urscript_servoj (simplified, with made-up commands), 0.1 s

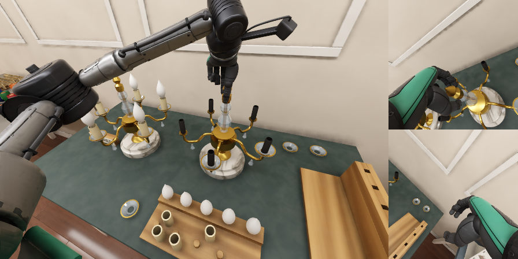R joints 138 61 -94 84 98 -86 13, 541 -329 467, 1 0 -100, 98 20 1, 41, tips 15 19 124, 23 75 125, 6 75 125, -10 40 66, -22 39 60. L joints 102 38 -74 103 59 -98 73, 559 120 303, 1 0 -100, -97 -26 -1, 30, tips 14 -24 124, 24 -70 125, 7 -69 125, -10 -40 66, -21 -39 60. Torso joints 219. Base. Head 23 32. Camera 150 35 518, 69 33 -64, 38 -92 -6
right: servoj([2.4154, 1.0712, -1.6425, 1.4665, 1.7069, -1.4965, 0.2237])
right: rq_move(145)
right: set_thumb([0.015, 0.019, 0.124])
right: set_index([0.023, 0.075, 0.125])
right: set_middle([0.006, 0.075, 0.125])
right: set_ring([-0.010, 0.040, 0.066])
right: set_little([-0.022, 0.039, 0.060])
left: servoj([1.7809, 0.6704, -1.2864, 1.8009, 1.0377, -1.7164, 1.2697])
left: rq_move(175)
left: set_thumb([0.014, -0.024, 0.124])
left: set_index([0.024, -0.070, 0.125])
left: set_middle([0.007, -0.069, 0.125])
left: set_ring([-0.010, -0.040, 0.066])
left: set_little([-0.021, -0.039, 0.060])
set_torso([0.219])
set_base([0.000, 0.000, 0.0000])
set_head([0.3994, 0.5562])

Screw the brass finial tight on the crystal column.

right: set_little([-0.021, 0.039, 0.060])
left: servoj([1.7795, 0.6719, -1.2860, 1.8003, 1.0391, -1.7149, 1.2657])
left: rq_move(182)
left: set_thumb([0.015, -0.027, 0.124])
left: set_index([0.024, -0.067, 0.125])
left: set_middle([0.007, -0.067, 0.125])
left: set_little([-0.021, -0.039, 0.059])
set_base([0.000, 0.000, -0.0002])
